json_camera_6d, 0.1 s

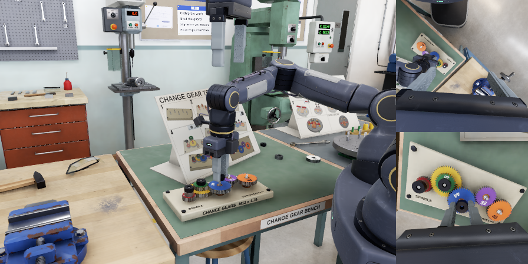R 64 123 871, -1 96 29, 62 -22 75, 25. L 60 -142 584, -1 96 29, -42 26 -87, 110. Base. Camera 449, 1 -96 -29
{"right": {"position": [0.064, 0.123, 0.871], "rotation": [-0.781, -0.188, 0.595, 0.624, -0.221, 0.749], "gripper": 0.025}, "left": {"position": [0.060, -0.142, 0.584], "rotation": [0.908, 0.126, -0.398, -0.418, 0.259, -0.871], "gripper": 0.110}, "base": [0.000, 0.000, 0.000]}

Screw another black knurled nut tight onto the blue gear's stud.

{"right": {"position": [0.063, 0.126, 0.871], "rotation": [-0.781, -0.188, 0.595, 0.624, -0.221, 0.749], "gripper": 0.000}, "left": {"position": [0.060, -0.142, 0.584], "rotation": [0.908, 0.125, -0.399, -0.418, 0.258, -0.871], "gripper": 0.110}, "base": [0.000, 0.000, 0.000]}
